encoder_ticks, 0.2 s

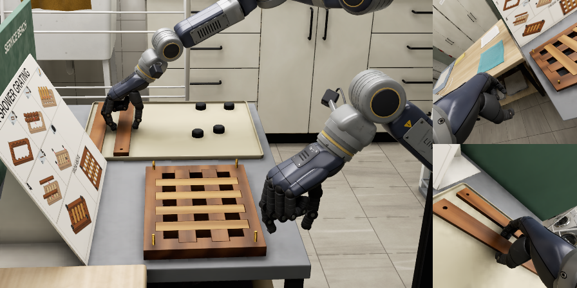R joints 58 81 -115 60 81 -28 22, 607 -442 899, 0 0 -100, 99 -15 0, 40, tips 15 19 124, 24 74 126, 6 74 125, -10 40 66, -21 39 60. L joints 79 34 -62 122 36 -94 6, 420 310 1023, 0 0 -100, -100 0 0, 25, tips 14 -19 125, 15 -75 126, 7 -44 74, -10 -40 66, -21 -39 60. Torso joints 656. Base. Camera 733 1140 1545, -21 -89 -41, -98 22 2
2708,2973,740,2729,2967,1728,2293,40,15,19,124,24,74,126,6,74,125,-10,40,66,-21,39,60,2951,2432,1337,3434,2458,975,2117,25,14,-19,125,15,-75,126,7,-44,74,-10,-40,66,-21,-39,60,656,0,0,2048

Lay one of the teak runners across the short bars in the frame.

2707,2972,740,2727,2969,1726,2291,31,15,24,124,24,68,126,6,69,125,-10,40,65,-22,39,59,2950,2432,1337,3434,2458,975,2117,25,15,-20,125,15,-75,126,7,-43,74,-10,-40,66,-21,-39,59,656,0,0,2048
